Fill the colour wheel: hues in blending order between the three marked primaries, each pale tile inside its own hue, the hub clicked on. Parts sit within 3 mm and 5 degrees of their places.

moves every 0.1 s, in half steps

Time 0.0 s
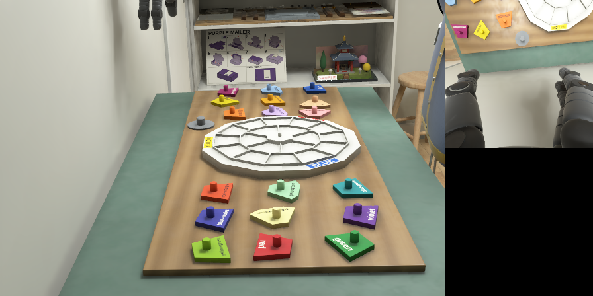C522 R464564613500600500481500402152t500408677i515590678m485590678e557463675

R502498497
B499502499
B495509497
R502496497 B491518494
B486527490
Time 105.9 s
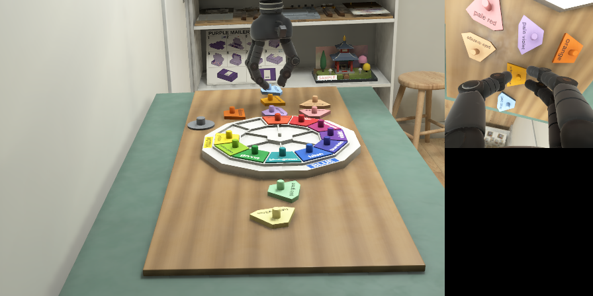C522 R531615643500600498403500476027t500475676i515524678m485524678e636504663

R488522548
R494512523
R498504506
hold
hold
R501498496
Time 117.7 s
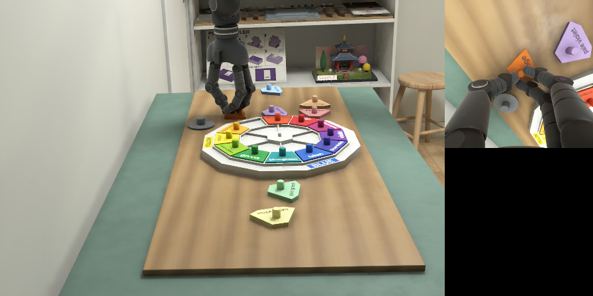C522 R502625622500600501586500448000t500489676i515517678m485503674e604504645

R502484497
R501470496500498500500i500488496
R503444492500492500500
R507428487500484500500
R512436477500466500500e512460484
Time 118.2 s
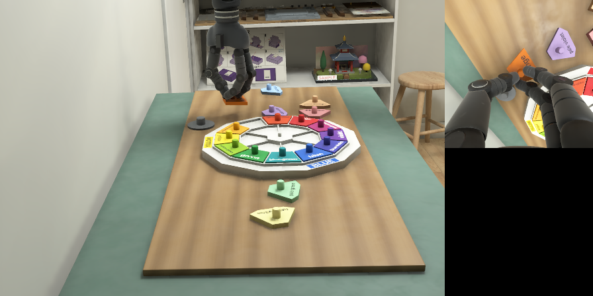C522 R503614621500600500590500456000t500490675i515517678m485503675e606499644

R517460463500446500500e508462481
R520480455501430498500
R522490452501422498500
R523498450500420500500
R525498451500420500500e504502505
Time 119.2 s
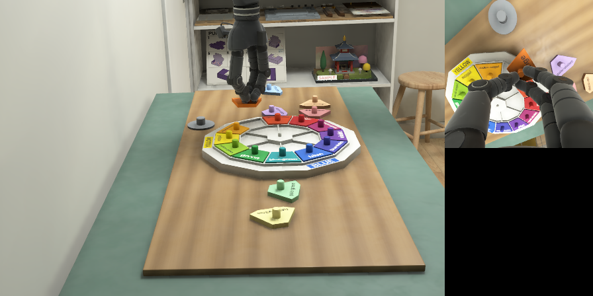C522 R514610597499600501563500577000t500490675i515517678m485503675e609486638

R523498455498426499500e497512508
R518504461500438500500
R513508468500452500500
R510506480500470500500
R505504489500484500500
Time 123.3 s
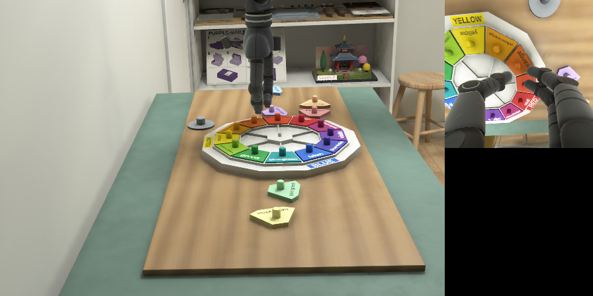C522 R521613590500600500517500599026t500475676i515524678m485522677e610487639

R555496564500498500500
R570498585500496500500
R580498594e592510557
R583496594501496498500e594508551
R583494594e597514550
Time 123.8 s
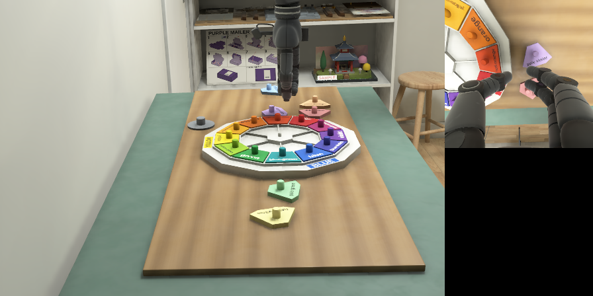C522 R540613614499600500514500599026t500475676i515524678m485523678e633489654

R580496594501496498500e595520549
R578502593e593524545
R573508587501498498500e587532540
R560516570501498498500e568554542
R546524553e548560539
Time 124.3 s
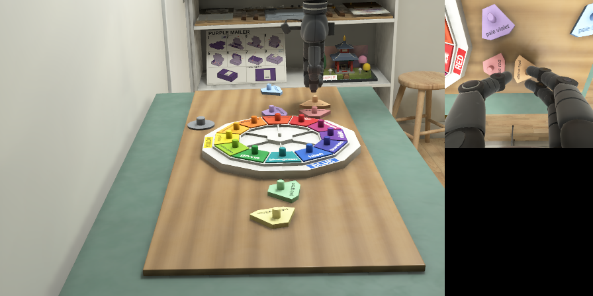C522 R558616636499600499511501599026t500475676i515524678m485523678e658497666

R527520531504498498500e524540525
R515512513e506518509
R506502502e500506503
R501500498500500500500e500506503
hold
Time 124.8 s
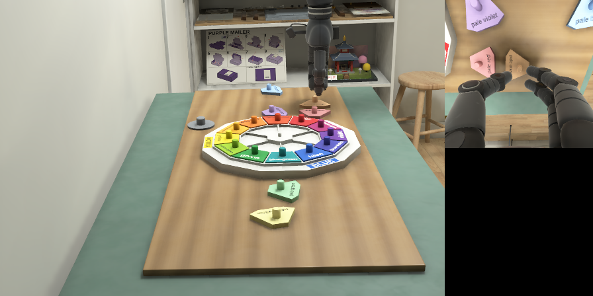C522 R561619640500600500511500599026t500475676i515524678m485523678e661502669

hold
hold
R502496497
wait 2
R501506496t500504500i500495500m500495500
R501514496
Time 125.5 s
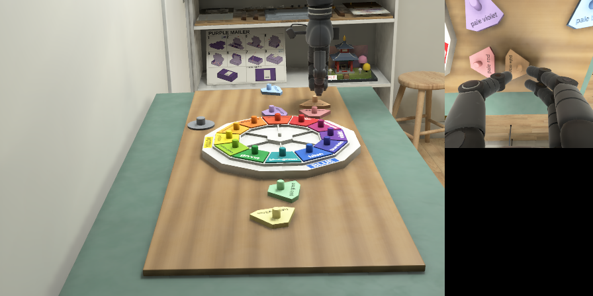C522 R561619640500600500511500599026t500475676i515524678m485523678e661502669

R501522496i500495500m500495500
R500524497t500504501i500495500m500495500
R500520497t500504501i500495500m500495500
R500512497t500504500i500495500m500495500
R502504497t500505500i500495500m500495500
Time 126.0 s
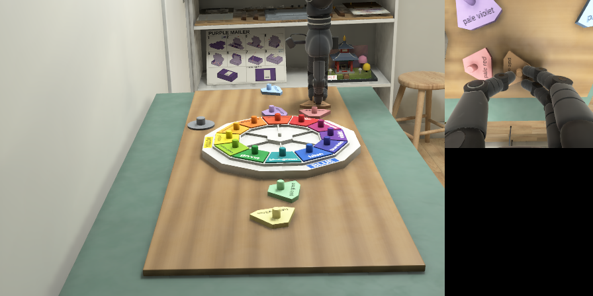C522 R561625639500600500511500599012t500482677i515516678m485516678e660505670

R502502497t500505500i500499500m500495500
Rt500505500m500495500
Rt500505500m500495500
Rt500503499i500495499m500498499
Rt500507497i500491497m500496498
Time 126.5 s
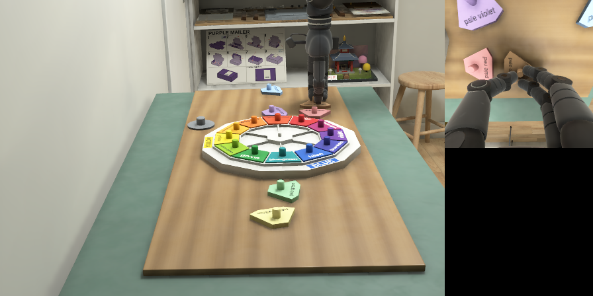C522 R561625639500600500511500599003t500487677i515516679m485508678e660505670

Rt500511494i500487495m500493496
Rt500512494i500487495
R503500500t500512494i500487495m500494497
R501498498t500512495m500497499
R501496498
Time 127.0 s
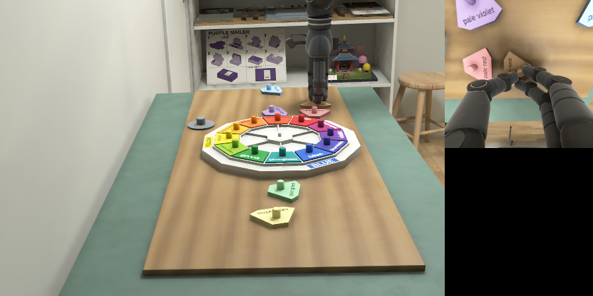C522 R561625639500600500511500599000t500488676i515515678m485502675e660505670

R501494498
R502484497
R501468496e504488495
R499444492500506500500e505474489
R493426485500514500500
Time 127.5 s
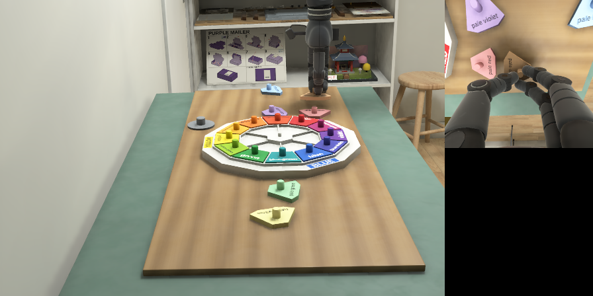C522 R561617639500600500514500599000t500488676i515515678m485502675e661502669

R483438468500534500500
R472462450500554500500
R462486436501568498500e443488484
R457494430500576500500e435490480
R457496427500580500500e437496482
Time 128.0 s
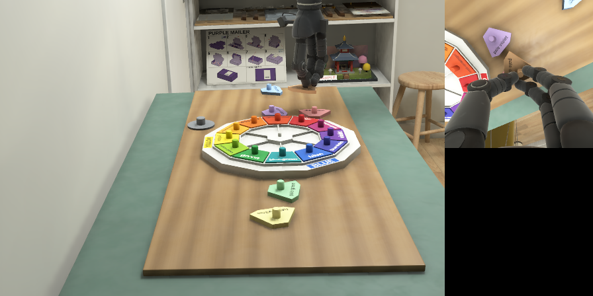C522 R553610626500600501558499581000t500488676i515515678m485502675e650496664

R459498426499582502500e437500482
R458498425499582502500e438500480
R458496425499582502500e436504479
R459498426499582502500e436508479
R459498426499582502500e438506477
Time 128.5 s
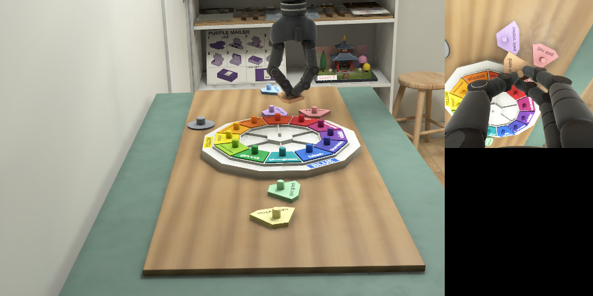C522 R541610607500600501598500519000t500488676i515515678m485502675e633495657

R459498426499582502500e437508474
R458496428499582502500e437510472
R458498428499582502500e435510470
R457496427499582502500e436504466
R459498426499580502500e441484452
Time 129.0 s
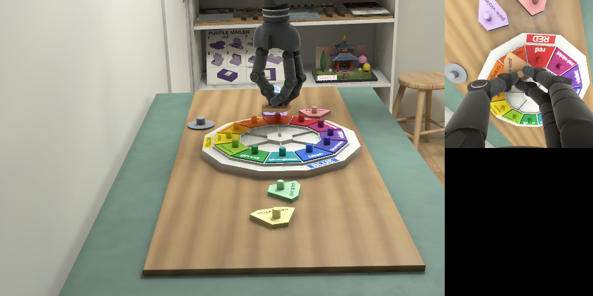C522 R529611586500600500580500440000t500488676i515515678m485502675e615495649

R461500430499576502500e447486454
R468502442499564502500e455502467
R476506455499550502500
R485508472500530500500
R493506485500516500500t500511496i500486495
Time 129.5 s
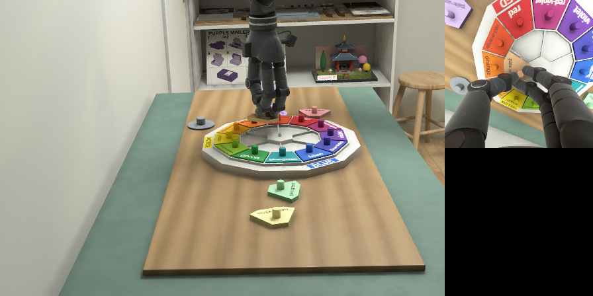C522 R522613575501600501545500411000t500488676i515515678m485502675e603494639

R497502493
R500500497
hold
hold
hold
R501504498500496500500
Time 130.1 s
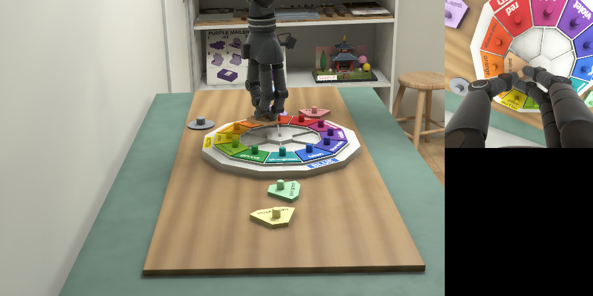C522 R521613574500600500544500410000t500489676i515516679m485502675e603495639

R500510500500494500500
R500514500
R501514498500498500500
R502510497
R501504498
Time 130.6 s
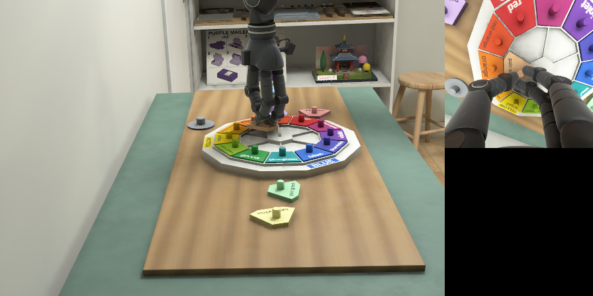C522 R521617575501600500547500412000t500489676i515516679m485502675e602497640

R501500498
hold
hold
hold
R501502498
R501506498
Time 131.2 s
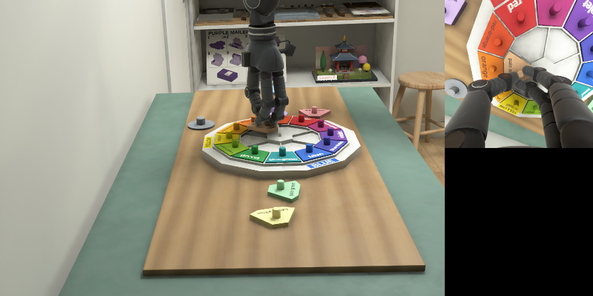C522 R522618575501600500547500412000t500489676i515516679m485502675e602498640

R501510498
R500512497
R500510497
R502508497
Rt500510495i500484494
